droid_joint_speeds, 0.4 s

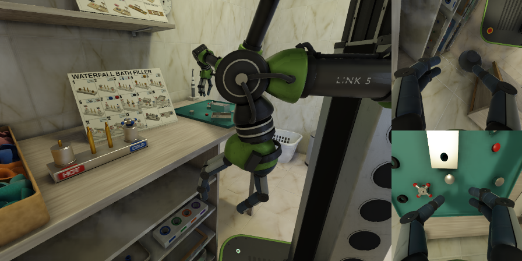R joints 47 17 91 -31 -91 -120, 392 -625 105, 4 8 -100, 38 92 9, 45, tips 0 -32 145, 12 30 146, -12 30 146. L joints 0 -44 136 0 -110 -1, 209 220 52, 38 0 -93, -93 0 -38, 60, tips 0 39 145, 12 -38 146, -12 -38 146. Torso joints 688. Base. Camera 193 521 314, 21 -91 -36, -98 -22 -2

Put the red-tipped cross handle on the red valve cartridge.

[0.21, 0.25, -0.55, -0.01, 0.27, 0.12, 0.65, 0.000, 0.000, 0.000, 0.000, 0.000, 0.000, 0.000, 0.000, 0.000, 0.00, 0.00, 0.00, 0.00, 0.00, 0.00, 0.52, 0.000, 0.000, 0.000, 0.000, 0.000, 0.000, 0.000, 0.000, 0.000, 0.000, 0.000, 0.000, 0.000]
